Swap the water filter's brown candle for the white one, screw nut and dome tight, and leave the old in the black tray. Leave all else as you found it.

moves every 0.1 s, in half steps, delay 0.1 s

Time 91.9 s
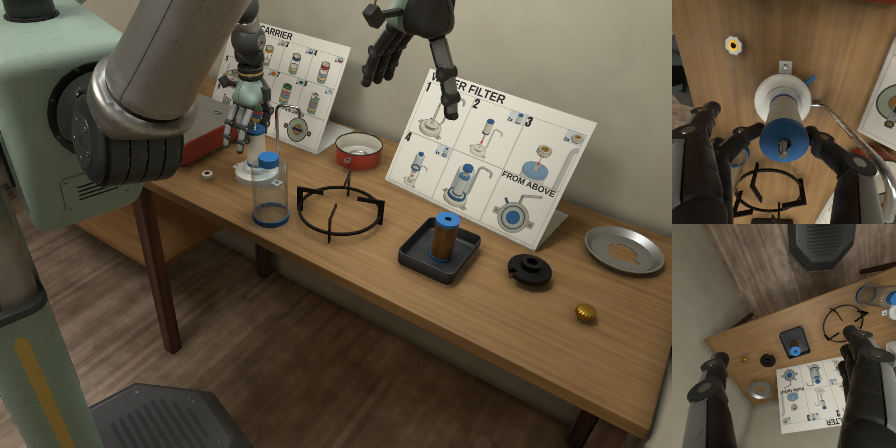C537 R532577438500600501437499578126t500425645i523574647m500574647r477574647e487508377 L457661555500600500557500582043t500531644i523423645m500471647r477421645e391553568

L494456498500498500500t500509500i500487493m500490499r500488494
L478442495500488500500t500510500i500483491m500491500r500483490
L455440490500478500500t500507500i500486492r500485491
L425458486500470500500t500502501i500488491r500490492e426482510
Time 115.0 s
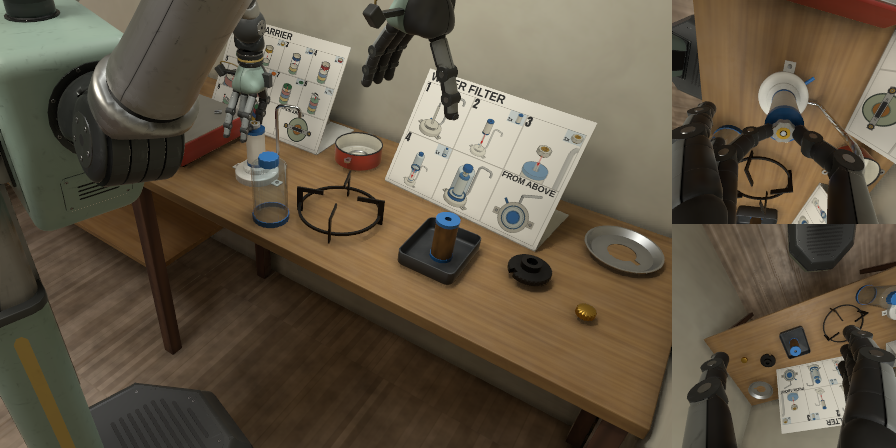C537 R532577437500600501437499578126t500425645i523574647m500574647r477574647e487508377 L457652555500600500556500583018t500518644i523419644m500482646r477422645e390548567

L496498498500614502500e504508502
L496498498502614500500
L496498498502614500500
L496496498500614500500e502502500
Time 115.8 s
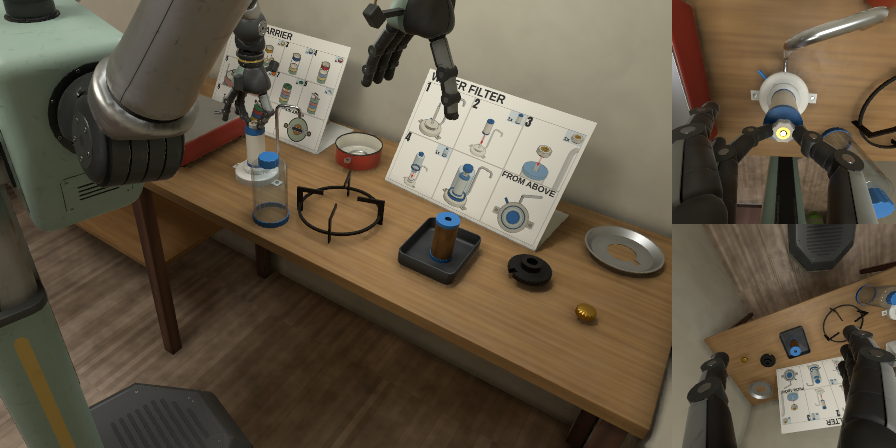C537 R532577437500600501437499578126t500425645i523574647m500574647r477574647e487508377 L457653555499600500574501433018t500518644i523421645m500482646r477423645e390549567

L496498500500616500500e500504502
L496496500500608500500
L496498500500566500500
L498498500500524500500
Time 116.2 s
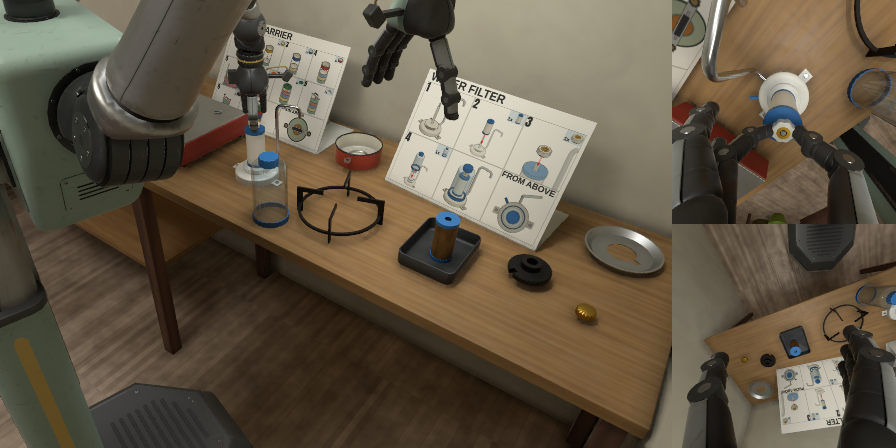C537 R532577438500600501437499578126t500425645i523574647m500574647r477574647e487508377 L457653555499600500504500400018t500518644i523421645m500482646r477423645e390549567

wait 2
Lt500475488i500501500m500539478
Lt500491497i500501500m500515495
Lt500501500i500499500m500500501
Li500499500m500499500
hold
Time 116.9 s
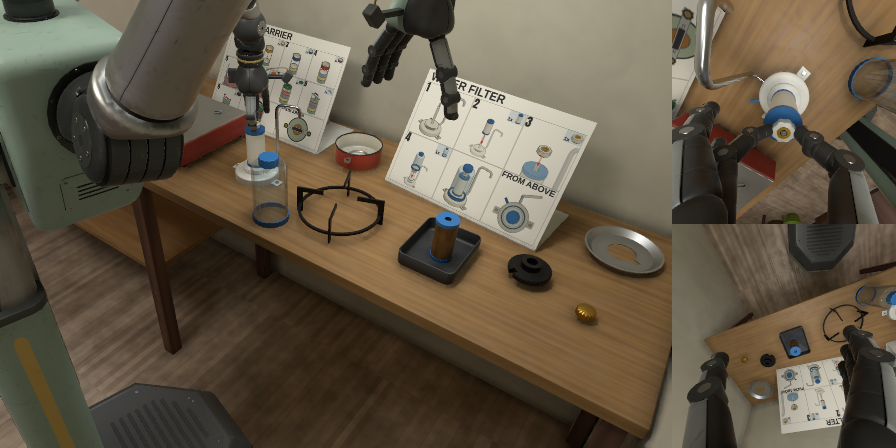C537 R532577437500600501437499578126t500425645i523574647m500574647r477574647e487508377 L457652555499600500500500400022t500520644i523421645m500481647r477423645e390548566

L498498500500490500500t500500499m500500499
L498498500500452498500t500502499m500498499
L498498500500410498500t500506500i500492496m500494500r500492496
L496498498500390500500t500507500i500486492m500494500r500486492
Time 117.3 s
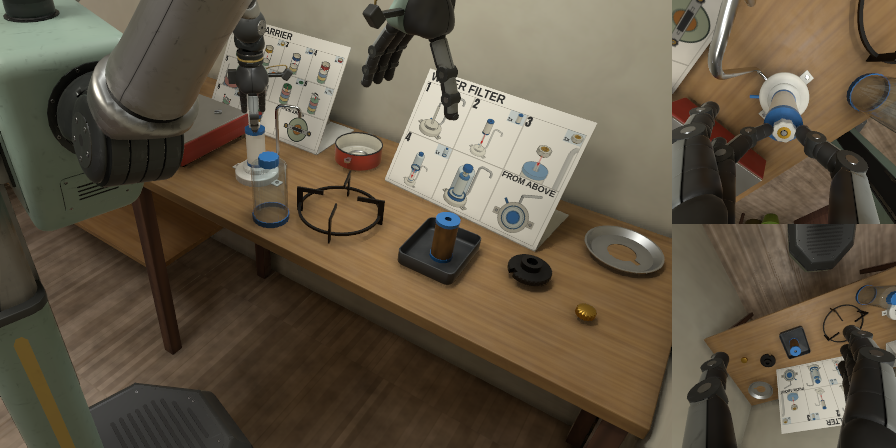C537 R532577437500600501437499578126t500425645i523574647m500574647r477574647e487508377 L457652555500600500524500403026t500523644i523421645m500479646r477422645e390549567

L498498498500386500500t500507501i500486492r500486492
L498500498500386500500t500503500i500487491r500487491e500516506
L498498500500384500500i500489492r500489493
L498498498500386500500i500492493r500492494
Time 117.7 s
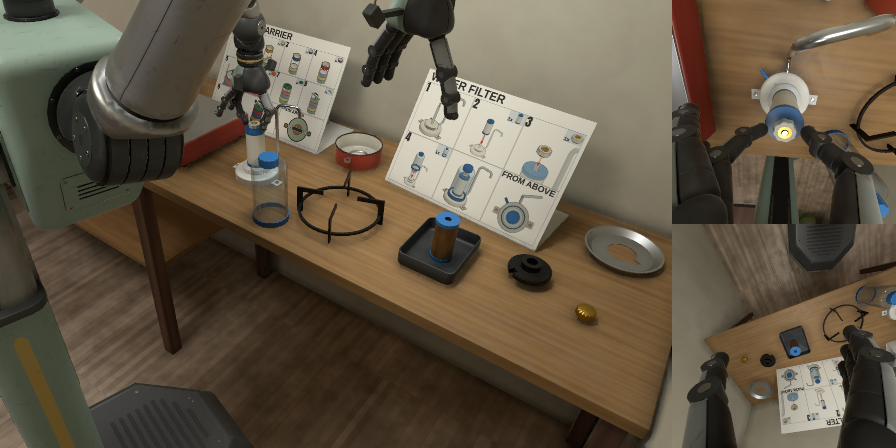C537 R532577438500600501437499578126t500425645i523574647m500574647r477574647e487508377 L456652555499600500589501454037t500529644i523405635m500474646r477406636e389553569

L498498498500386498500i500495496r500494495e502504500
L498498500500384498500e504494496
L498498500500384500500i500497497r500497498
L500498498500386500500t500500501i500498498e506504500
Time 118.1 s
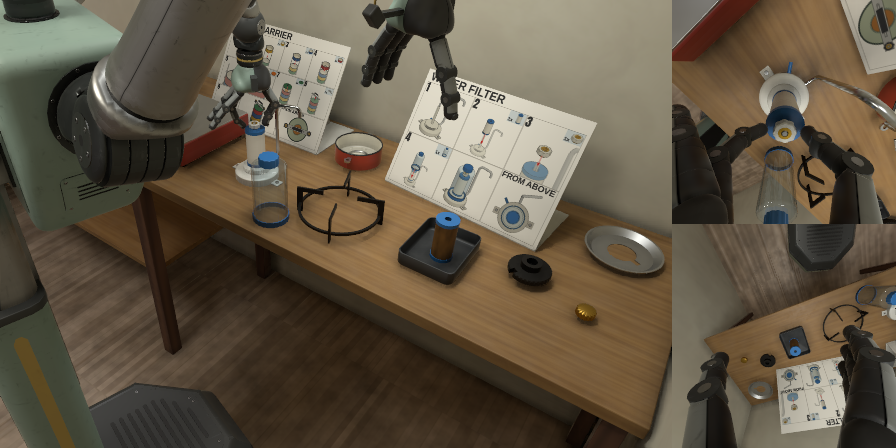C537 R532577438500600501437499578126t500425645i523574647m500574647r477574647e487508377 L456652555500600500592500538037t500528644i523399630m500473646r477399630e388554569

L498498498500388500500e506494498
L498498498500386500500i500498498
L498498498500386498500e500508502
L498500500500386498500e502496498
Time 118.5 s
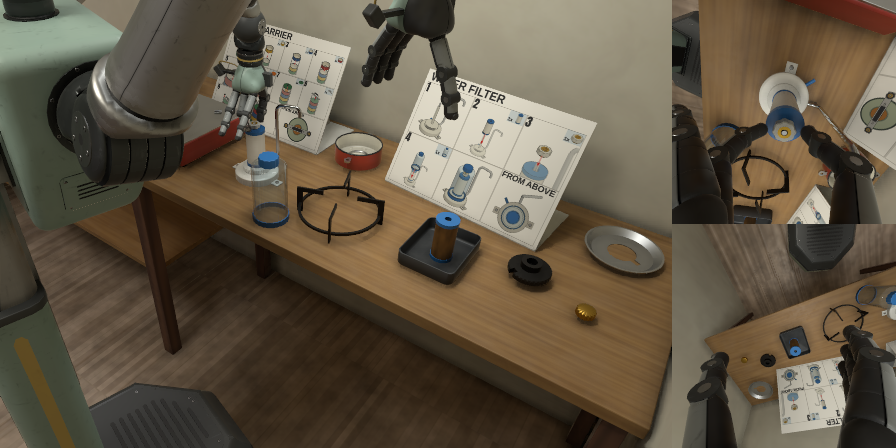C537 R532577437500600501437499578126t500425645i523574647m500574647r477574647e487508377 L457652555500600500522500597037t500529645i523399631m500473646r477397629e388555569

L498498500500384500500
L498498498498384500500e504504500
L498500498498384500500e502494498
L498498500500388500500
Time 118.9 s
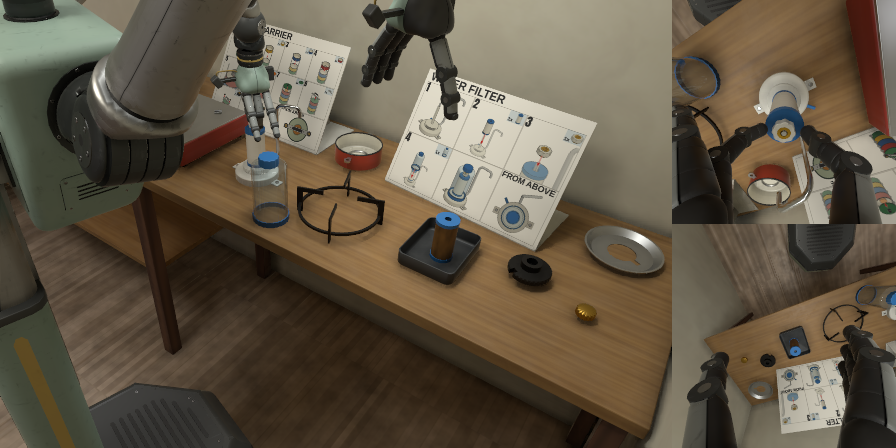C537 R532577438500600501437499578126t500425645i523574647m500574647r477574647e487508377 L457652555500600500449500586037t500529645i523399631m500473646r477397629e389555569

L498498498500388500500e502508502
L498498498500386500500e504496498
L498498500500392500500e502494498
L498498500500432498500
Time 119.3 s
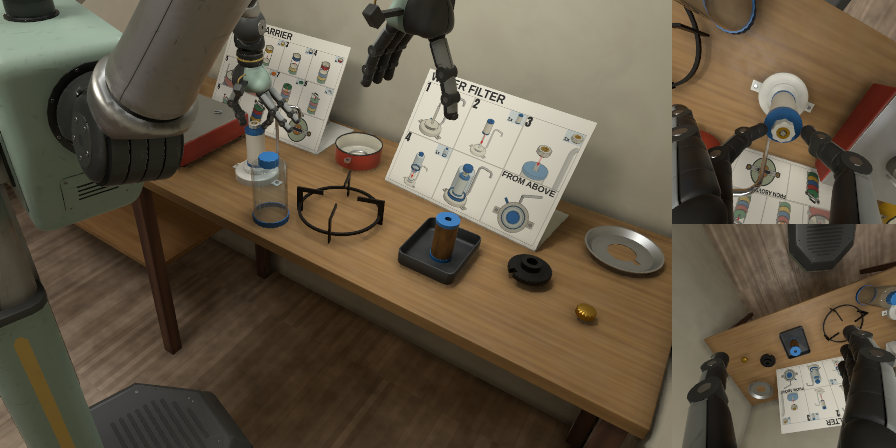C537 R532577438500600501437499578126t500425645i523574647m500574647r477574647e487508377 L456652555499600500402499519037t500529645i523399631m500473646r477397629e389555569

hold
L498498498500496500500
hold
hold
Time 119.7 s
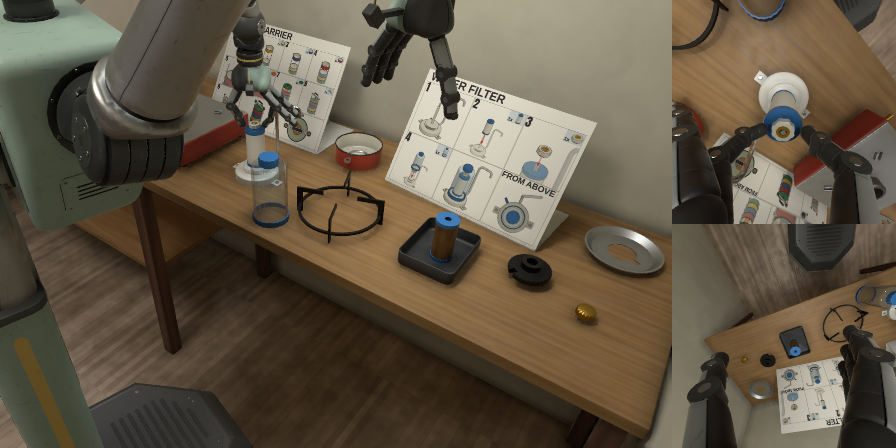C537 R532577438500600501437499578126t500425645i523574647m500574647r477574647e487508377 L456652555500600500400500499037t500529645i523399631m500473646r477397629e388555569

Lt500498500i500498498m500501501
L498500500502502500500t500494500m500504501
Lt500491500m500508500
Lt500489500m500511500
Lt500497500m500505500
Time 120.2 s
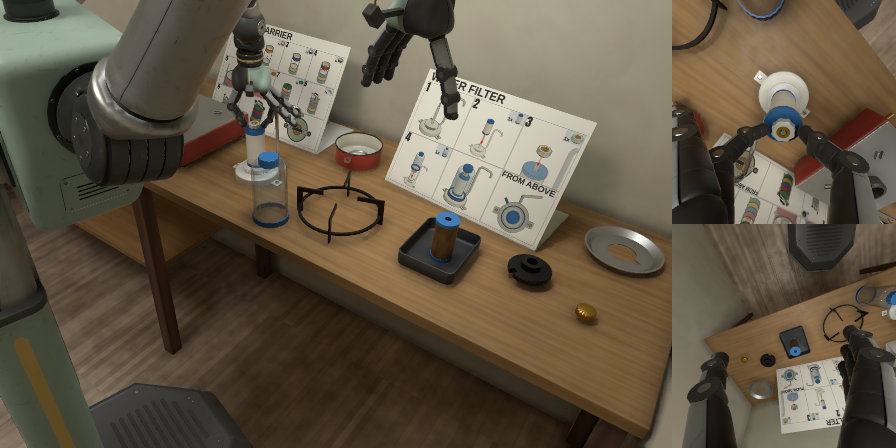C537 R532577438500600501437499578126t500425645i523574647m500574647r477574647e487508377 L456652555499600500400499500029t500524645i523400632m500477647r477397629e389555569

L498498498t500492497i500499499m500514495r500501501
Lt500479490i500501501m500532483r500504503
L498498498500508500500t500468482i500504503m500546468r500507506
L498498498500548500500t500468481i500506505m500547467r500506505
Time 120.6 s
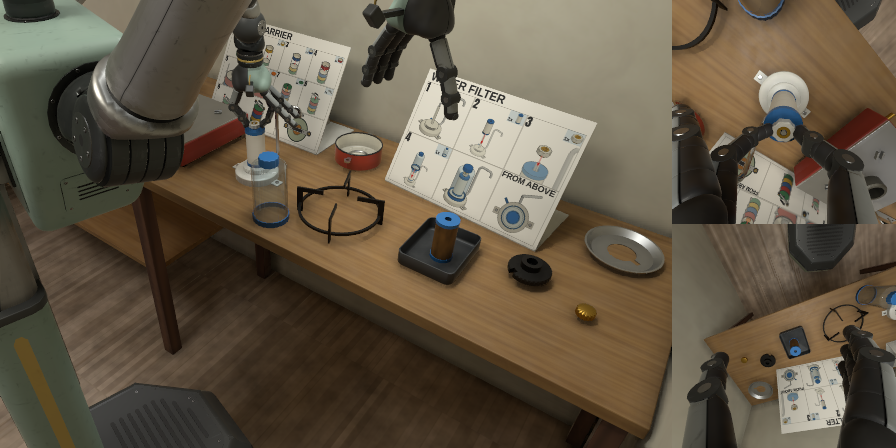C537 R532577438500600501437499578126t500425645i523574647m500574647r477574647e487508377 L457652555499600500400499501019t500519645i523401633m500482646r477400631e389555569

L498496498500592500500t500467481i500507505m500548467r500506505e504484494
L498496498500612500500i500507505r500506505
L498496498500616500500r500507505
L498496498500614500500i500505503e508480492
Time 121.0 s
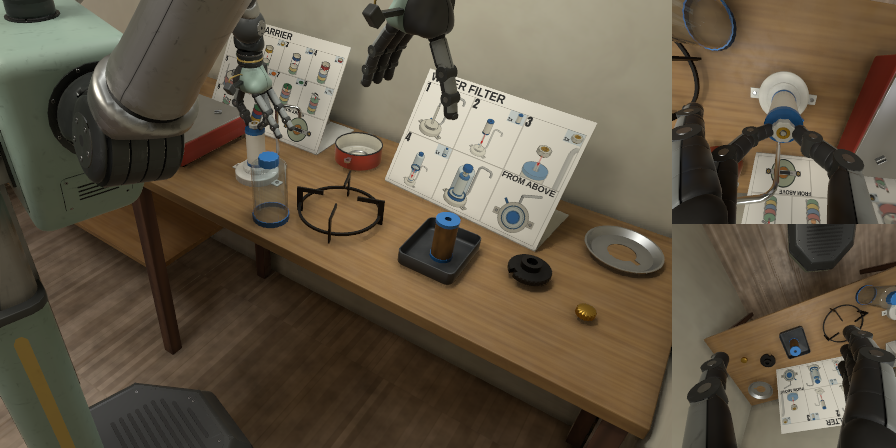C537 R532577438500600501437499578126t500425645i523574647m500574647r477574647e487508377 L457653555500600500421500562019t500518644i523409639m500482646r477407637e389553568

L498496498502616500500
L498496498502616500500i500504502
L498496498502616502500i500504502e506498498
L496496498502616502500i500505502
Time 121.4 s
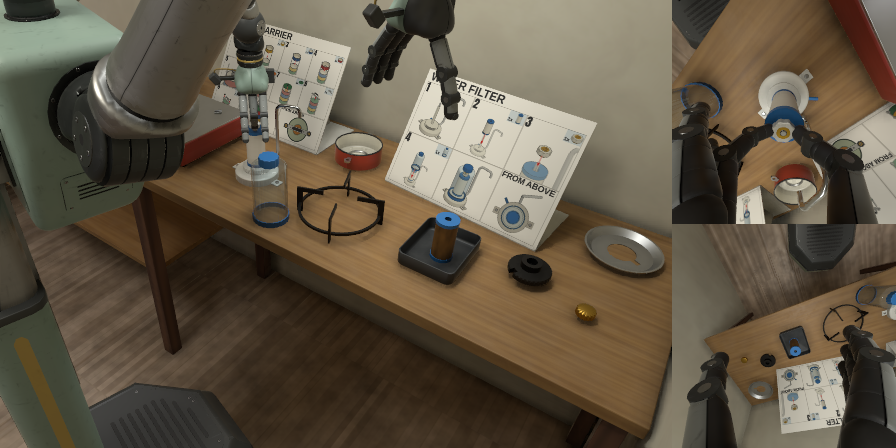C537 R532577438500600501437499578126t500425645i523574647m500574647r477574647e487508377 L457653555500600500496500600019t500518644i523414642m500482646r477414642e389549567

L496496498502616500500
L496496498502616500500i500505502e502502500
L496496498502614502500
L496496498502614502500e504504500
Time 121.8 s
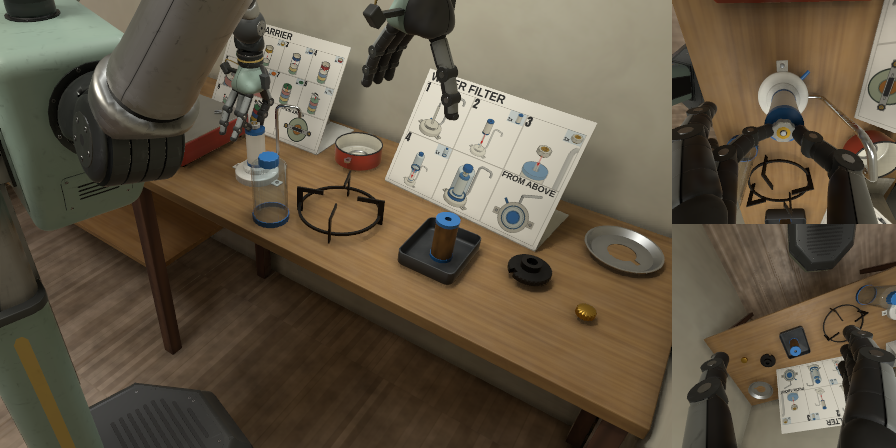C537 R532577438499600501437499578126t500425645i523574647m500574647r477574647e487508377 L457653555500600500573500568018t500518644i523420644m500482646r477414642e390549567

L496496498500616500500
L496496500500614500500
L496496500502614500500e502504502
L496496500502616500500
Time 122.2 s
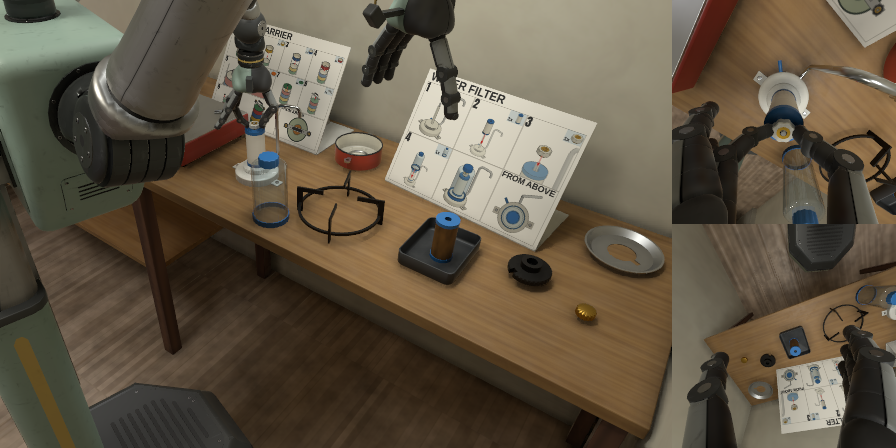C537 R532577438500600501437499578126t500425645i523574647m500574647r477574647e486508377 L457653555499600500599501489018t500518644i523421644m500482646r477414642e390548566

L496496500500614500500e500500500
L496496500500616500500e500506502
L496496500500614500500
L496496500502616500500
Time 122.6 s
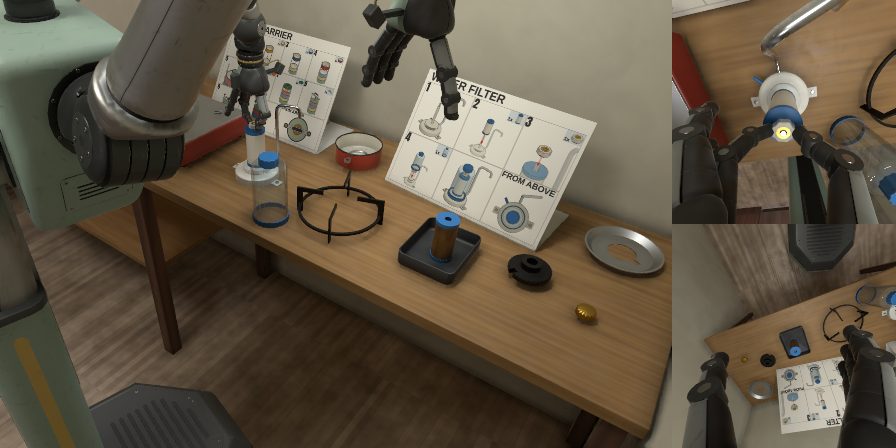C537 R532577438499600501437499578126t500425645i523574647m500574647r477574647e487508377 L457653555499600500557500418018t500518644i523421644m500482646r477414642e390549567

L498496500502608500500
L498496500500566500500
hold
L498496502500506498500
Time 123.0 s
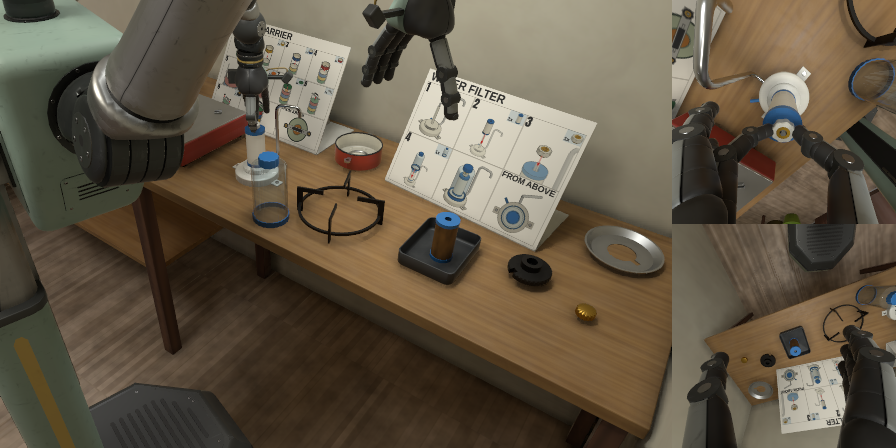C537 R532577437500600501437499578126t500425645i523574647m500574647r477574647e487508377 L457653555499600500499500400019t500518644i523421644m500482646r477414642e391547566

hold
hold
L498496500500502500500t500474488m500539478r500498499
Lt500491497m500515495r500499500
Lt500501500m500501500
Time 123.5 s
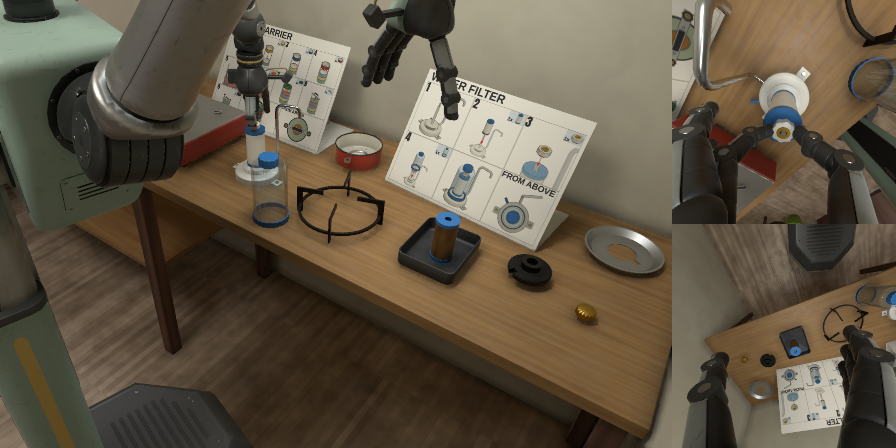C537 R532577437500600501437499578126t500425645i523574647m500574647r477574647e487508377 L457653555500600500499500400019t500519644i523421644m500482646r477414642e390547566

Lm500499500r500501500
Lt500500499
L496496500500500500500t500500499m500500499
L496476500t500502499i500498499m500498499r500496497
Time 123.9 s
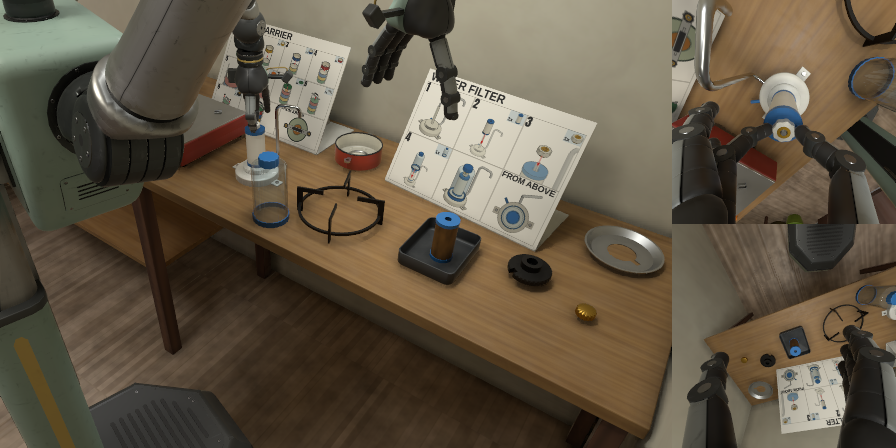C537 R532577438500600501437499578126t500425645i523574647m500574647r477574647e487508377 L457652555500600500498500400024t500522645i523421644m500479647r477418644e390546566

L498454496500494500500t500506500i500491496m500493500r500494496
L503446482500468500500t500510500i500486492m500490500r500488492
L508452464498440500500t500512501i500486492m500489501r500482487e507482490
L513468447500416500500t500513500i500487491m500489500r500485489e519490489
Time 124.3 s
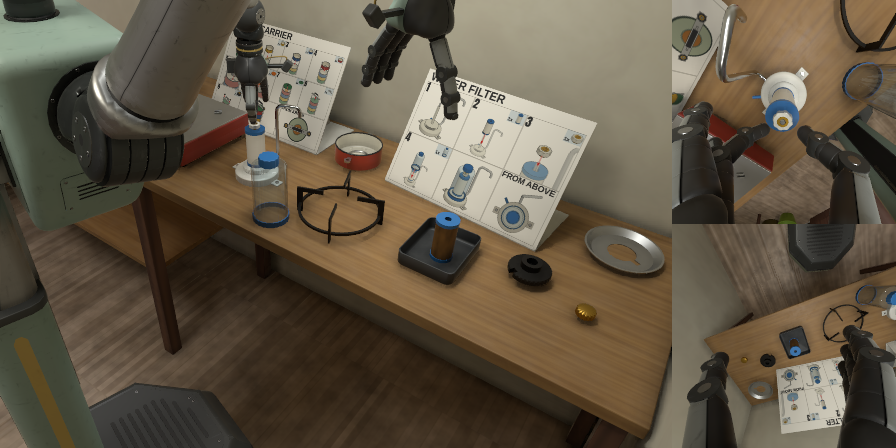C537 R532577438500600501437499578126t500425645i523574647m500574647r477574647e487508377 L457645553500600500509500400034t500526644i523413641m500474646r477417644e389543565

L517484435500402500500t500510500i500490492m500491500r500490493e532504490
L518494431500396500500e538512492
L516496433498396500500e540512492
L516498433498396498500r500496497e540512490
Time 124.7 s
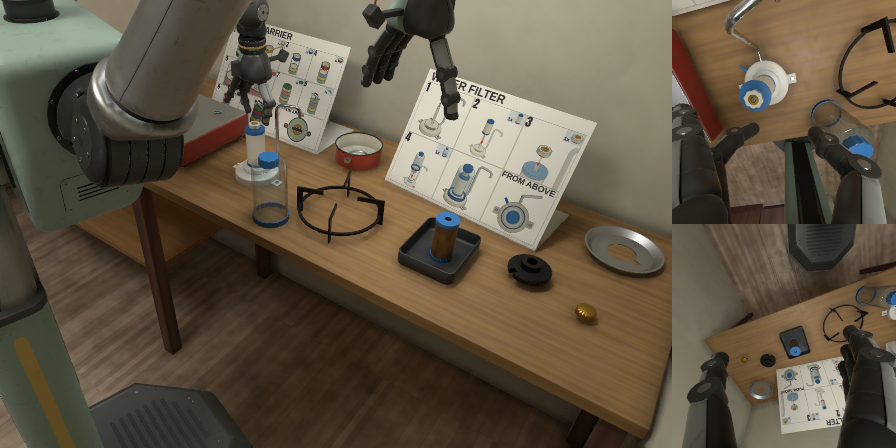C537 R532577437499600501437499578126t500425645i523574647m500574647r477574647e487508377 L460640541500600501570501429057t500538644i523402633m500463647r477405636e394543563

L516500433500396498500r500496496e543514488
L516500431500394500500r500496496e547510481
L518500431498394500500r500495496e547492472
L516502431498394498500e545496472
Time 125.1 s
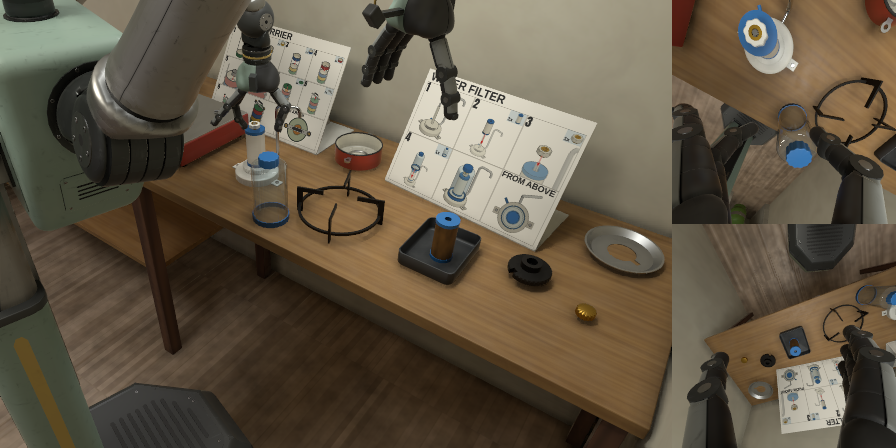C537 R532577438500600501437499578126t500425645i523574647m500574647r477574647e487508377 L465640526500600501600500499060t500539644i523403634m500462646r477401632e403545560

L516500433500396498500e544494470
L513504441500406500500e542494470
L511506451498420500500e535502476
L507506472498452498500
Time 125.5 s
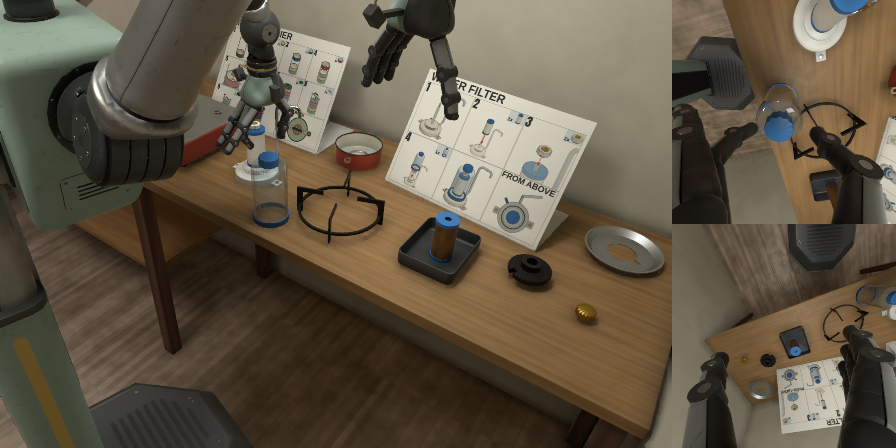C537 R532577437500600501437499578126t500425645i523574647m500574647r477574647e487508377 L469641511499600501569500573060t500539644i523403634m500462646r477397629e414543552

hold
L496498500500498500500
hold
hold
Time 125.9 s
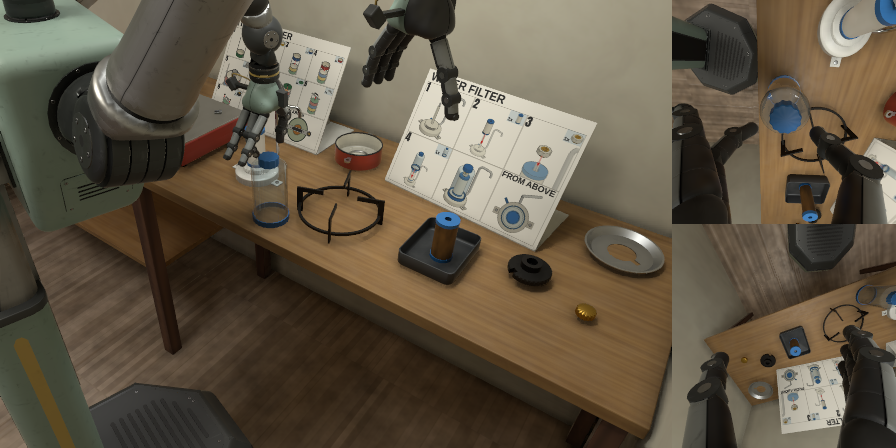C537 R532577437499600501437499578126t500425645i523574647m500574647r477574647e487508377 L470642509500600500558500582060t500539644i523403634m500462646r477397629e415544552

hold
hold
hold
L496498502
hold
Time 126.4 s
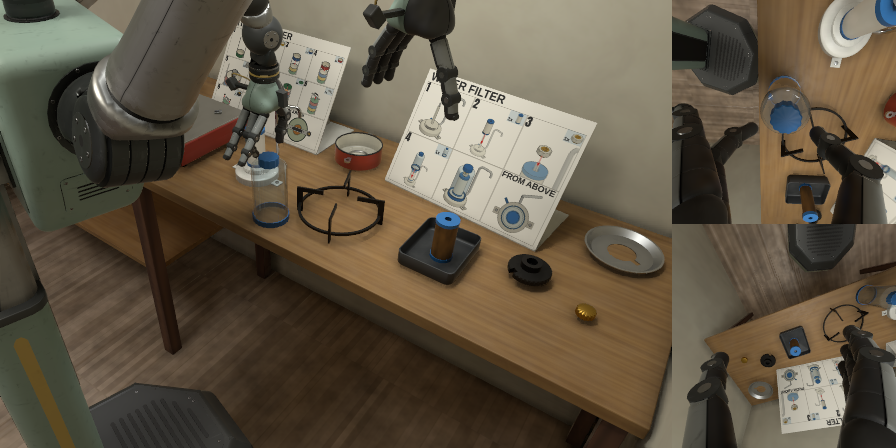C537 R532577437499600501437499578126t500425645i523574647m500574647r477574647e487508377 L470642509500600500558500582060t500539644i523403634m500462646r477397629e415544551

hold
hold
L496520502t500497500i500495495m500503500
L498538504t500491499i500496496m500513498r500502502
L498540502498500498500t500499500i500495495m500501500r500501500
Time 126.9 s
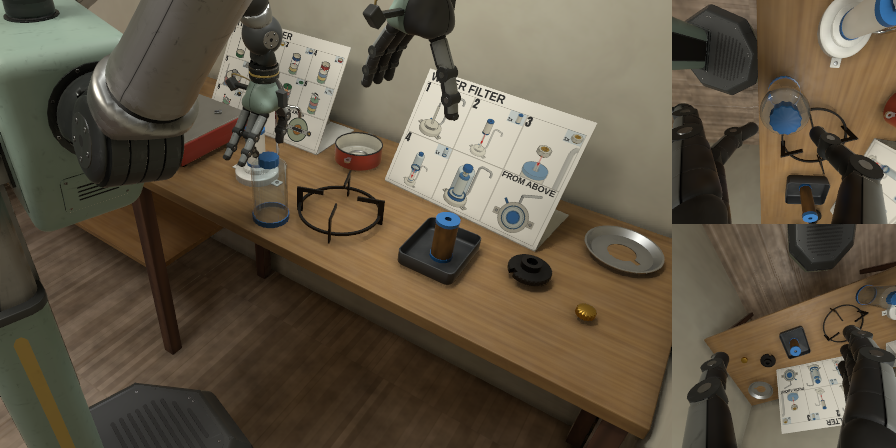C537 R532577437500600501437499578126t500425645i523574647m500574647r477574647e487508377 L469643509500600500558500582059t500539644i523403634m500462646r477397629e415545552

L498530502t500496500m500506500
L496516500t500501501i500496496m500496501r500499499
Lr500498498
hold
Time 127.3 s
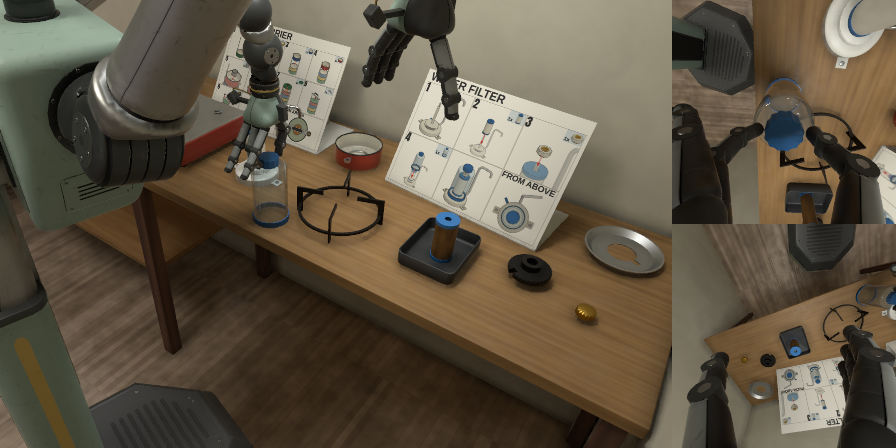C537 R532577438499600501437499578126t500425645i523574647m500574647r477574647e487508377 L470650509500600499558500582048t500535644i523402633m500469646r477401632e416549553

L498498500r500496496
Lt500498500i500495495m500502500r500497497
Lt500495500m500506500
Lt500491500m500509500
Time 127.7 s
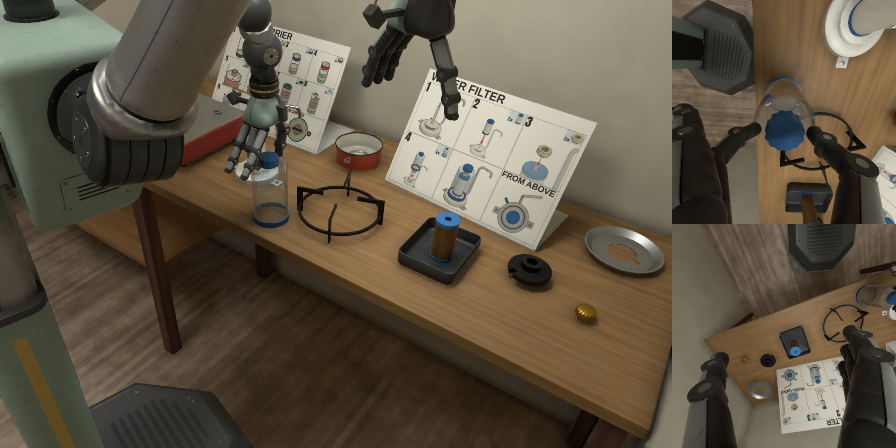C537 R532577437499600501437499578126t500425645i523574647m500574647r477574647e487508377 L470650509500600500558500582051t500535645i523403634m500466647r477401632e416549553

L498498500t500489500m500510500
Lt500491498i500496497m500513497r500497497
L498498500t500479493i500499499m500531487r500499500
Lt500468485i500502502m500547473r500502502
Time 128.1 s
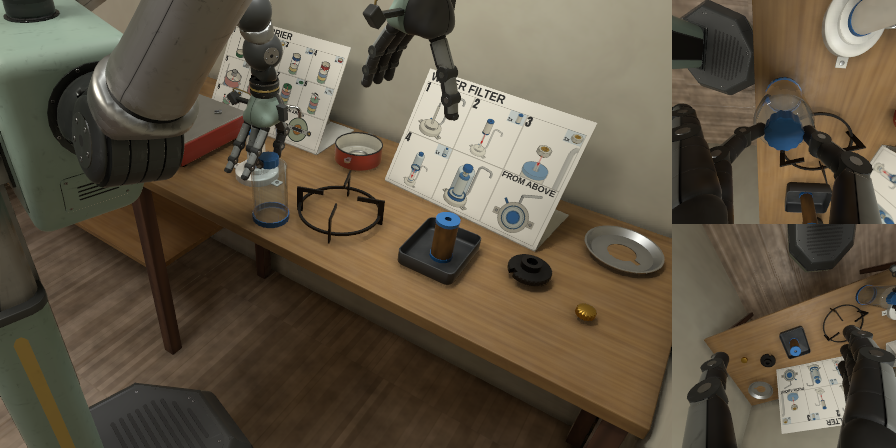C537 R532577437499600501437499578126t500425645i523574647m500574647r477574647e487508377 L470650509500600500558500582037t500528645i523401632m500473646r477402633e416549553

Lt500465483i500506505m500549470r500505504
L498492500t500465483i500506505m500550470r500506505
L498470500i500506505r500506505
L498444500500492500500t500466484i500505503m500551469r500505503
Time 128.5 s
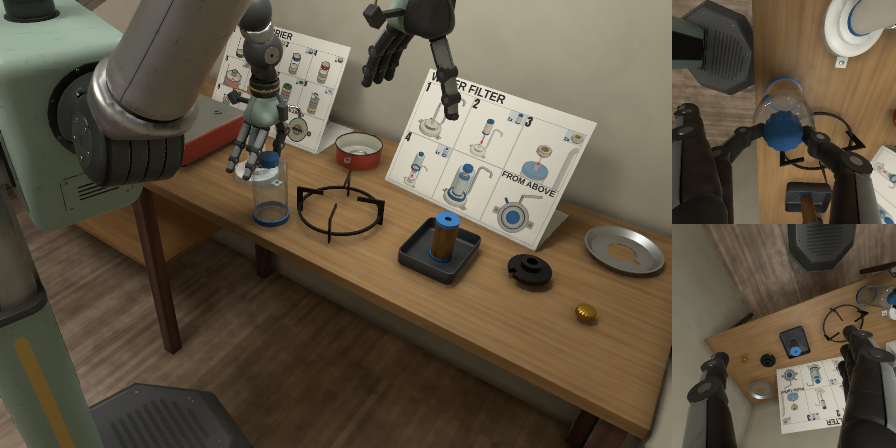C537 R532577437499600501437499578126t500425645i523574647m500574647r477574647e487508377 L470649509500600500558500582035t500527644i523406637m500474646r477406637e416549553

L496418500500460500500i500504502e477444487
L494400502500424500500i500504502r500501501e469426480
L493388510500404500500i500506504e457418476
L489390523498396500500i500507504e449422475
